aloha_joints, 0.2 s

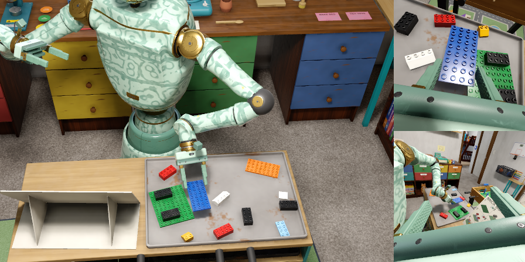R joints 56 42 -18 117 -78 80 -79, 415 -113 475, -7 99 -11, 91 11 39, 110. L joints 50 74 -92 133 33 -107 -26, 374 400 83, 57 50 -66, 65 -76 -2, 63. Torso joints 282. Base. Camera 1378 903 1490, -63 -31 -71, -47 88 2
[0.871, 1.298, -1.599, 2.326, 0.574, -1.870, -0.446, 0.57, 0.982, 0.733, -0.314, 2.038, -1.364, 1.392, -1.385, 1.00, 0.282, 0.000, 0.000, 0.000]

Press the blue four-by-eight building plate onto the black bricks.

[0.899, 1.123, -1.552, 2.274, 0.737, -2.069, -0.365, 0.48, 0.982, 0.733, -0.313, 2.039, -1.363, 1.392, -1.384, 1.00, 0.282, 0.000, 0.000, 0.000]
